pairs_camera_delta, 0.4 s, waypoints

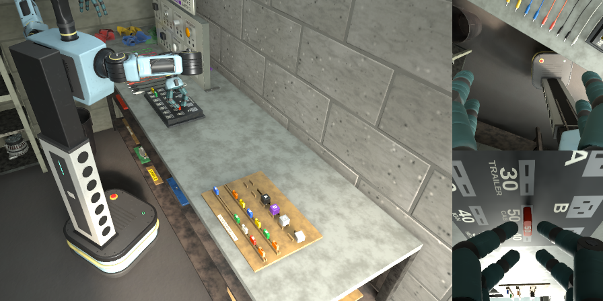R -228 -226 1726, 24 93 27, 87 -33 38, 19, tips 19 -18 131, 19 18 131, -19 17 131, -19 -17 131. L -663 -697 1761, -1 78 62, 85 34 -41, 112, tips 19 66 131, 19 -66 131, -19 -66 131, -19 66 131. Base. Camera 1828, 1 -78 -63

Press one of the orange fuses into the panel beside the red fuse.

R: position x=+0 y=-30 z=-24 grip=-1 thumb thumb_x=+0 thumb_y=+0 thumb_z=+0 index index_x=+0 index_y=+0 index_z=+0 middle middle_x=+0 middle_y=+0 middle_z=+0 ring ring_x=+0 ring_y=+0 ring_z=+0 | L: position x=+0 y=+0 z=+0 | base forward=+0 left=+0 turn_left=+0.0
